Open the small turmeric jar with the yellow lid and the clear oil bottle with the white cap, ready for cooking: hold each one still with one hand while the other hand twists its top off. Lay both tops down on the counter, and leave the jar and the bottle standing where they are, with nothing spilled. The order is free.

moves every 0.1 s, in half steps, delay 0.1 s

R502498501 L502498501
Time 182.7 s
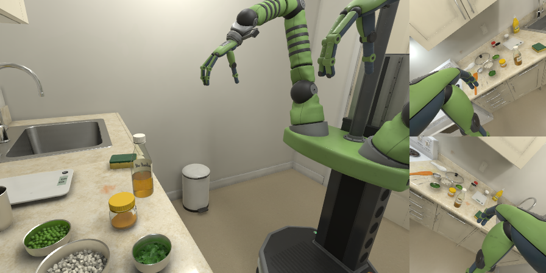C519 R515522476500600500411500454118t515472641i523610644m506610644e601443556 L571503368500600500589500546118t515527641i523390644m506390644e688443395

hold
hold
Le503502493
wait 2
Le502504490
hold
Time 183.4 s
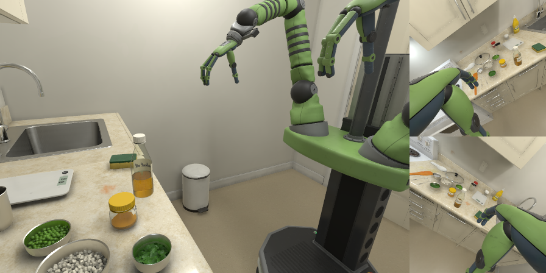C519 R515522476500600500411500454118t515472641i523610644m506610644e601443556 L571503368500600500589500546118t515527641i523390644m506390644e688444394

hold
L504498502e503504488
Le504504486
hold
hold
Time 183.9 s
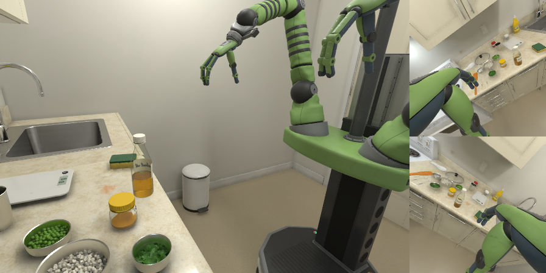C519 R515522476500600500411500454118t515472641i523610644m506610644e601443556 L571503368500600500589500546118t515527641i523390644m506390644e689445392

Le501506489
hold
Le503508484
hold
Le503506484
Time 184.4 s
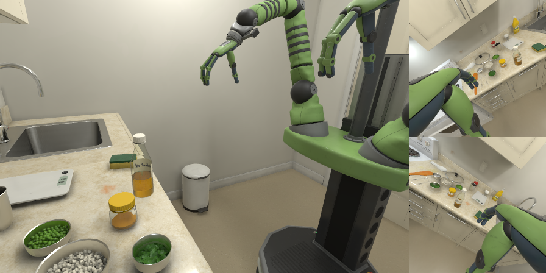C519 R515522476500600500411500454118t515472641i523610644m506610644e601443556 L571503368500600500589500546118t515527641i523390644m506390644e689446389

hold
Le501506483
hold
Le502508481
hold
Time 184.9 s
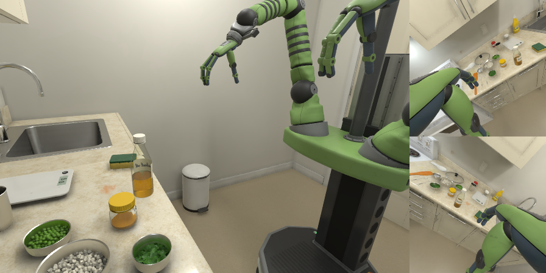C519 R515522476500600500411500454118t515472641i523610644m506610644e601443556 L571503368500600500589500546118t515527641i523390644m506390644e689447387

Le502512477
Le503512475
Le503514470
Le501514470
hold
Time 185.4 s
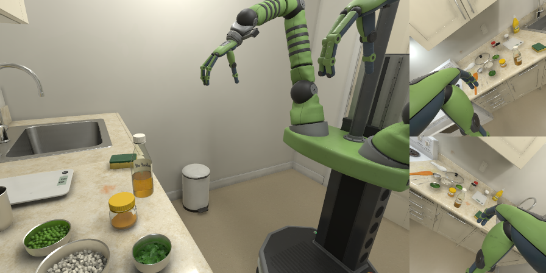C519 R515522476500600500411500454118t515472641i523610644m506610644e601443556 L571503368500600500589500546118t515527641i523390644m506390644e690449382

hold
hold
Re507498494
hold
hold
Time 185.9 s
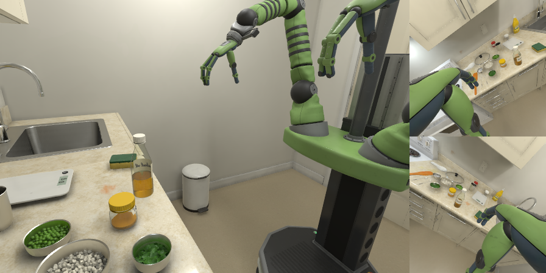C519 R515522476500600500411500454118t515472641i523610644m506610644e602443556 L571503368500600500589500546118t515527641i523390644m506390644e690450380

Re508496493
hold
hold
Re509496491
hold
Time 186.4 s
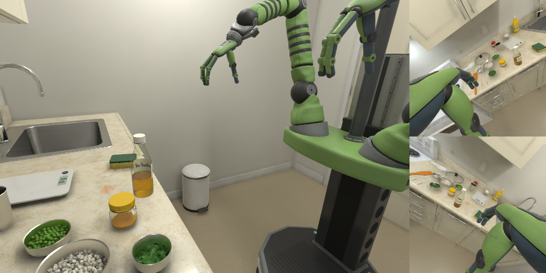C519 R515522476500600500411500454118t515472641i523610644m506610644e603443555 L571503368500600500589500546118t515527641i523390644m506390644e690450380

hold
Re509494489
hold
Re511494485
hold
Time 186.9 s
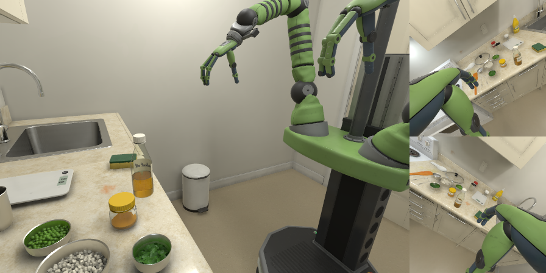C519 R515522476500600500411500454118t515472641i523610644m506610644e604442553 L571503368500600500589500546118t515527641i523390644m506390644e690450380

Re514494484
hold
R501496498t500503501i500497500m500497500e510494483 L499502502t500498501i500503500m500503500
R493488481499504502500t500508502i500492500m500492500e485502495 L481516502503494508500t500493502i500508500m500508500
R481474460497506501500t500510502i500488500m500488500 L460534501506488516500t500491502i500503500m500502500
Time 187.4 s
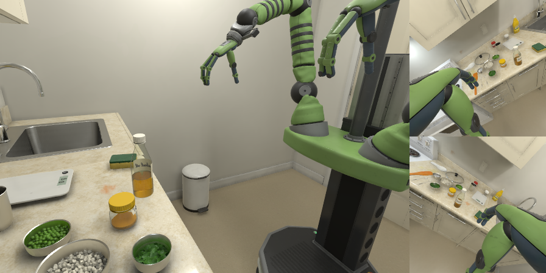C519 R515521475500600500411500454116t515476642i523607644m506607644e606441550 L570504368499600500588500547117t515525642i523393644m506393644e689449381

R465458431497510503500t500510503i500488500m500488500 L433556502511480525500t500478506i499515501m500509500
R452446412494514504500t500510501i500488500m500488500 L412572504513476530500t500497500i500504500m500504500
R443440395493518506500t500509503i500498500m500499500 L399584504515472535500i500503500m500505500
R435440382490520507500t500496498i500499500m500499500 L391592503515470540500e373456633
R437450374492522507500t500496500i500498500m500497500 L391594503517468541500
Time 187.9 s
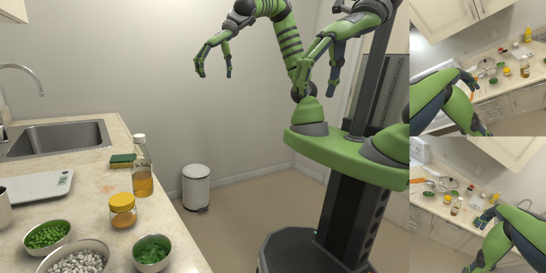C519 R507513461498600497408497461090t515489645i523594644m506595644e586447554 L554516368482598506580511559101t515516644i523401644m506400644e680444392

R436460372493522506500t500500499 L391594503517468541500
R436476370493522506500t500507499 L392594501517468541500
R435490367492522507500t500512502i500495500m500498500 L389596502517468541500e310534627
R434510364492522507500t500526505i499483499m500491499 L386600505516466542500e303558619
R433530364492522507500t500501499i500501500m500500499 L381604505518466543500e300584611
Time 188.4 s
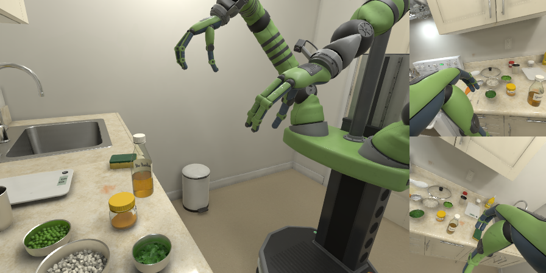C519 R493507434494600493403493476081t515493645i523588644m506590644e558459538 L530534369455589510561522576102t515518643i523401644m506400644e648441418

R434552366492520507500i500506500m500502500 L379608504517464545500e303606604
R436572372492520507500 L377610505517464545500e313630597
R440592380492518507500 L378610508517464545500e326648592
R447606390492518507500 L377610510517464545500e341666588
R451618401493516506500 L377610510517466545500e358680585
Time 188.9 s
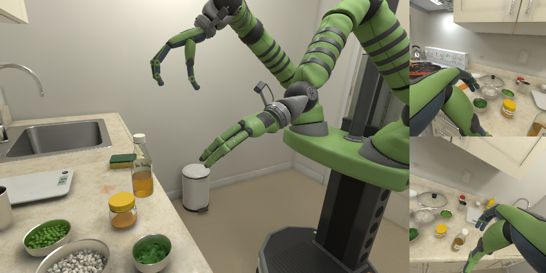C519 R479521405489599489401488492084t515492643i523590644m506590644e544476505 L501557369427568505530526592102t515518643i523401644m506400644e604468441

R455626407493516506500 L377608510518466543500e374696579
R455630411495514506500 L381606510518466543500
R456632414495514506500 L387600512517468541500
R460626420495512506500 L398590511516470538500
R463616426496512505500 L410580509514474533500
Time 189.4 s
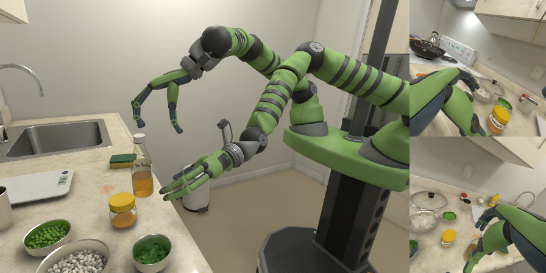C519 R469547387485598487401485503084t515491643i523590644m506590644e541494484 L477576370411545492502520598102t515518643i523401644m506400644e584506455

R467604432496510505500e511608404 L423570511512478527500
R473592439496510505500 L432560513510482522500
R476582447496508505500 L448546512508488517500
R480568453496508505500 L470528508506492511500e491568491
R485552467
